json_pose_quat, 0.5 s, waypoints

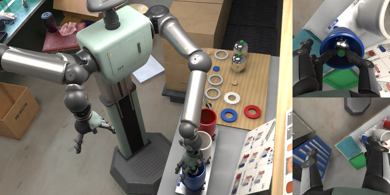R 384 -352 1367, -1 0 -100, 0 100 0, 126, tips 0 -75 145, 23 74 147, 0 74 147, -23 74 147. L 583 -33 989, 0 0 -100, 17 99 0, 15, tips 0 17 144, 23 -78 145, 0 -15 146, -23 -78 145. Base. Camera 1048 -481 2300, -56 32 -76, 62 78 -12
{"right": {"position": [0.384, -0.352, 1.367], "rotation": [0.005, 0.000, -1.000, 0.001], "gripper": 0.126, "thumb": [0.000, -0.075, 0.145], "index": [0.023, 0.074, 0.147], "middle": [0.000, 0.074, 0.147], "ring": [-0.023, 0.074, 0.147]}, "left": {"position": [0.583, -0.033, 0.989], "rotation": [0.000, -0.084, -0.996, 0.001], "gripper": 0.015, "thumb": [0.000, 0.017, 0.144], "index": [0.023, -0.078, 0.145], "middle": [0.000, -0.015, 0.146], "ring": [-0.023, -0.078, 0.145]}, "base": [0.000, 0.000, 0.000]}

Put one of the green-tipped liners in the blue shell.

{"right": {"position": [0.383, -0.352, 1.367], "rotation": [0.005, 0.000, -1.000, 0.002]}, "left": {"position": [0.582, -0.032, 0.989], "rotation": [0.001, 0.001, -1.000, 0.000], "gripper": 0.000, "thumb": [0.000, -0.007, 0.131], "middle": [0.000, 0.023, 0.122]}}
